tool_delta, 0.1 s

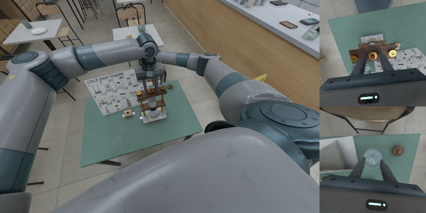R -22 691 650, 0 100 0, 99 0 10, 55. L -50 487 403, 0 100 0, -96 0 -27, 46. Base. Camera 803, 0 86 52, 100 0 0

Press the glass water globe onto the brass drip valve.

R499500471500500499485 L501505478 B500500500
